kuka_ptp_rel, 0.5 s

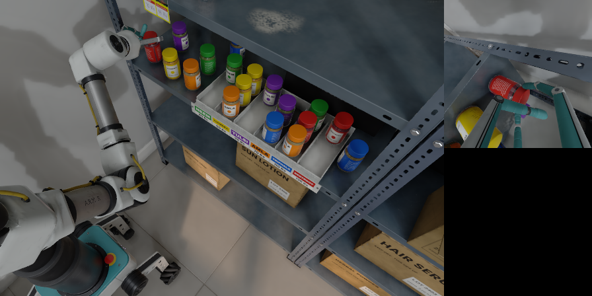R joints 36 -4 -54 95 -2 -68 47, 678 225 887, 71 42 -56, 60 5 80, 66, tips 0 54 154, 17 9 200, -39 22 199. Torso joints 316. Base. Camera 183 -520 1573, 40 33 -85, 63 -77 0

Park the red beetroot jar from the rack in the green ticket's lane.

PTP_REL {A1 -2.42, A2 6.22, A3 0.06, A4 11.44, A5 5.29, A6 -3.33, A7 -3.73}
GRIP(50.4)
